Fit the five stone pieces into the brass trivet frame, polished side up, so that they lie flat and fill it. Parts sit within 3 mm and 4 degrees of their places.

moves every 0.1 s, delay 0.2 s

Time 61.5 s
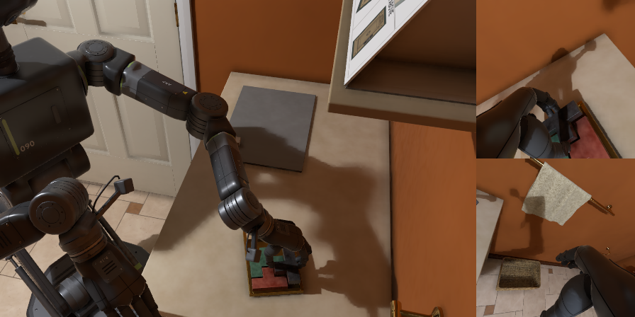C544 R454683344500600500575500434096t515488623i521606624m504606625r487607622l472604602e363665347 L527735399503600500400503493049t515486624i523422625m506422625r490462562l478459551e478683474

L499504501
L499502501
hold
hold
L499499501t501484498i499508499m500509498r500501501
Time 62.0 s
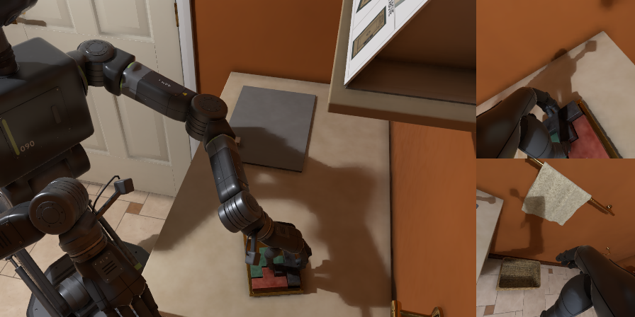C544 R454683344500600500575500434096t515488623i521606624m504606625r487607622l472604602e363665347 L527737399504600501400504494049t515486624i523422625m506422625r490462562l478459551e478684474

Lt499500500i500501500m500501500r500500501
Lt500501500i500499500m500499500r500499500
Lt500501500i500498500m500498500r500499499
Lt500501500i500498500m500498500
Lt500503500i500498500m500498500
Lt500509500i500492500m500492500r500499501l500500502
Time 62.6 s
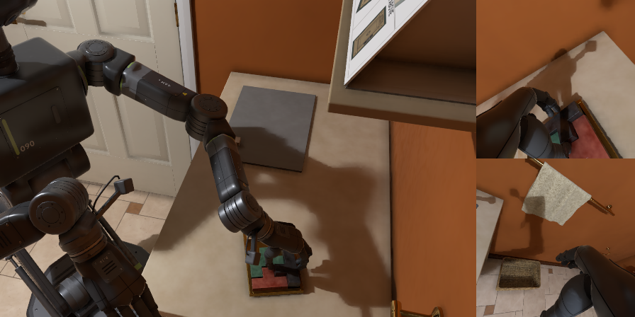C544 R454683344500600500575500434096t515488623i521606624m504606625r487607622l472604602e363665347 L527737399503600501400504494053t515488625i523420626m506420626r490462562l478459551e478684474

Lt500510500i500493500r500498503l500501503
Ll501502506
Lt500504499r500499503l500501503
hold
Lt500500499l500500502
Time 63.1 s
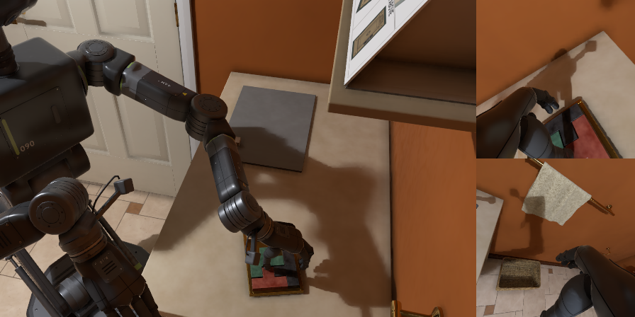C544 R454683344500600500575500434096t515488623i521606624m504606625r487607622l472604602e363665347 L527738399504600501400504494070t515497625i523412626m506412626r490461565l478460555e478684474

Lt500497501r500499500
Lt500496501
Ll500500502
L500498501t500497500
L500495501
L499490500l501500501
